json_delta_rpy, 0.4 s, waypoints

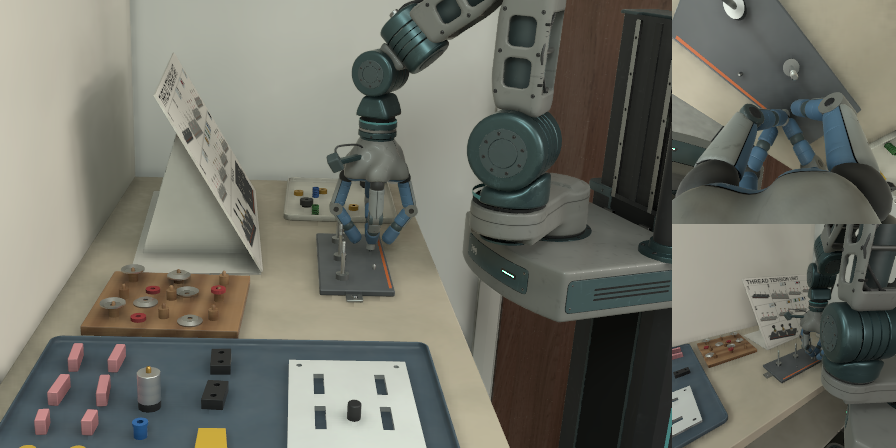R 337 -65 41, 0 0 -100, -31 -95 0, 0, tips 0 -6 156, 26 0 157, 0 10 157, -26 0 157. Base. Camera 873 1170 504, -34 -89 -32, -94 34 4

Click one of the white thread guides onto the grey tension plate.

{"arm": {"position": {"x": 1.1, "y": 0.1, "z": -3.6}, "rotation": {"roll": -0.1, "pitch": 0.0, "yaw": 0.0}, "thumb": {"thumb_x": 0.0, "thumb_y": 6.6, "thumb_z": -3.8}, "index": {"index_x": 1.1, "index_y": 0.0, "index_z": 0.0}, "middle": {"middle_x": 0.0, "middle_y": -10.8, "middle_z": -5.8}, "ring": {"ring_x": -1.0, "ring_y": 0.0, "ring_z": 0.0}}, "base": {"forward": 0.1, "left": 0.0, "turn_left": 0.0}}
